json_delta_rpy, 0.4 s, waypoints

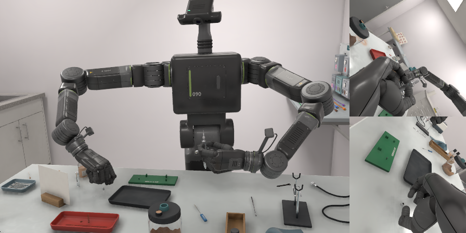R 383 -381 18, 2 6 -100, 34 94 6, 10, tips 18 29 106, 18 65 108, 6 44 74, -10 40 66, -21 39 59. L 437 -41 176, -65 -73 21, -75 67 2, 0, tips 19 -36 106, 19 -55 108, 7 -45 62, -11 -43 55, -23 -42 51. Base. Camera 1378 -71 502, -97 -5 -24, -4 100 -4

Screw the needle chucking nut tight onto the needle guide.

{"right": {"position": {"x": 0.6, "y": 1.5, "z": -16.9}, "rotation": {"roll": -0.3, "pitch": -0.5, "yaw": 0.0}, "grip": 0.11, "thumb": {"thumb_x": 0.1, "thumb_y": -0.2, "thumb_z": 0.0}, "index": {"index_x": 0.0, "index_y": 0.0, "index_z": -0.1}, "middle": {"middle_x": 0.0, "middle_y": 0.1, "middle_z": 0.0}, "little": {"little_x": 0.2, "little_y": 0.0, "little_z": 0.1}}, "left": {"position": {"x": -0.5, "y": -0.2, "z": 0.7}, "thumb": {"thumb_x": 2.2, "thumb_y": -19.1, "thumb_z": -11.0}, "index": {"index_x": 4.9, "index_y": 20.3, "index_z": -17.9}, "middle": {"middle_x": 0.0, "middle_y": 0.0, "middle_z": -0.5}, "ring": {"ring_x": -0.2, "ring_y": -0.1, "ring_z": -0.4}, "little": {"little_x": 0.9, "little_y": 0.3, "little_z": -0.7}}}
